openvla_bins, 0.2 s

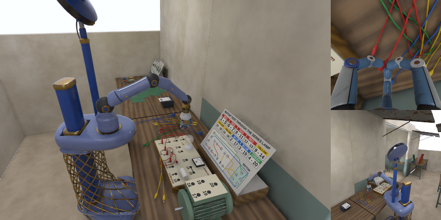R 158 143 1516, -1 88 48, 63 -37 69, 7, tips 0 -15 133, 9 6 130, -5 8 128. Base. Camera 909, 1 -88 -48

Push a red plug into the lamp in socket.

128 127 128 128 128 128 0 128 128 128 128 128 128 128 128 128 128 128 128
